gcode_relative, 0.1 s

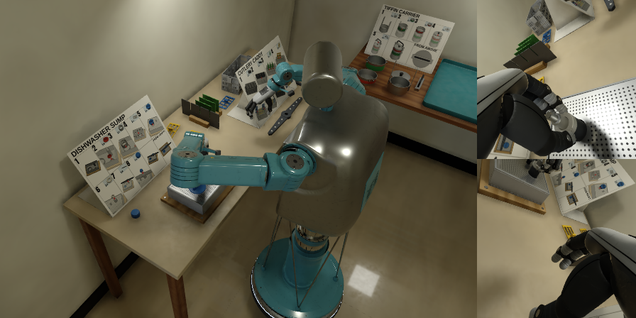R 427 -238 133, 0 0 -100, 64 77 0, 70, tips 15 4 124, 24 89 125, 6 89 125. L 479 122 115, -1 -1 -100, -51 86 -1, 25, tips 15 -26 125, 24 -66 126, 6 -66 125. Base. Camera -200 996 1241, 36 -60 -71, -84 -54 4

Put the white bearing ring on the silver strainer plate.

T1 G91 G1 X-1.2 Y-7.7 Z-2.1 A0.0 B0.0 C-1.5 S69.7
T2 G91 G1 X0.0 Y0.0 Z0.0 A0.0 B0.0 C0.0 S10.6
T2 M100 (thumb) 0.0 6.0 2.0
T2 M100 (index) 0.0 -4.0 2.0
T2 M100 (middle) 0.0 -2.2 1.1
